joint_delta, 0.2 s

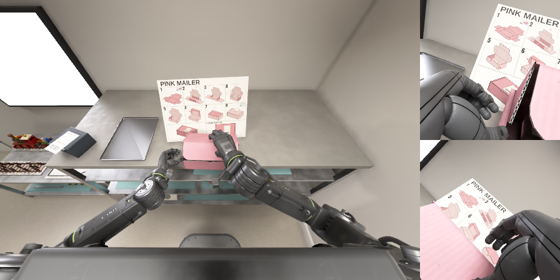R joints 19 32 -54 139 -16 -66 49, 434 -16 1031, 56 24 -79, 73 30 61, 48, tips 13 9 105, 18 70 105, 3 70 105, -11 70 102, -23 72 92. L joints -5 44 -40 130 -34 -50 132, 444 128 947, 60 -63 -50, -77 -62 -15, 19, tips 14 -24 104, 17 -55 105, 3 -54 105, -10 -55 102, -23 -57 92. Torso joints 789. Base. Head 0 52. Camera 126 0 1453, 62 0 -78, 0 -100 0

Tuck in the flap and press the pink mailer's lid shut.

R497470491487467466500500t500500499i500501500m500500500r500500500l500501500 L501499500498500500500499t496499500i500500500m500500500l500500500
